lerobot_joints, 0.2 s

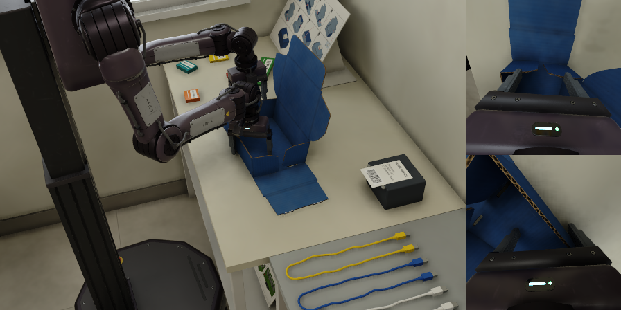R joints 6 -1 -33 75 -7 -80 -15, 412 -16 13, 2 -2 -100, -82 57 -2, 100. L joints 7 -2 -6 86 -33 -92 -51, 467 132 93, 1 -1 -100, 100 0 1, 88. Torso joints 858. Base. Camera -5 -1249 1099, 21 74 -64, 94 -34 -8
{"right_j1.pos": 6.1, "right_j2.pos": -0.9, "right_j3.pos": -33.2, "right_j4.pos": 74.6, "right_j5.pos": -7.4, "right_j6.pos": -79.9, "right_j7.pos": -15.1, "right_grip.pos": 91, "left_j1.pos": 6.5, "left_j2.pos": -2.3, "left_j3.pos": -5.8, "left_j4.pos": 86.0, "left_j5.pos": -33.3, "left_j6.pos": -92.4, "left_j7.pos": -50.8, "left_grip.pos": 80, "t1.pos": 858.2, "forward.pos": 0.0, "left.pos": 0.0, "turn_left.pos": 0.0}

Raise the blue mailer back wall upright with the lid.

{"right_j1.pos": 6.5, "right_j2.pos": -2.5, "right_j3.pos": -30.5, "right_j4.pos": 71.4, "right_j5.pos": -8.7, "right_j6.pos": -79.0, "right_j7.pos": -16.5, "right_grip.pos": 91, "left_j1.pos": 6.2, "left_j2.pos": -1.5, "left_j3.pos": -6.5, "left_j4.pos": 83.3, "left_j5.pos": -33.0, "left_j6.pos": -90.7, "left_j7.pos": -50.5, "left_grip.pos": 80, "t1.pos": 856.9, "forward.pos": 0.0, "left.pos": 0.0, "turn_left.pos": 0.0}
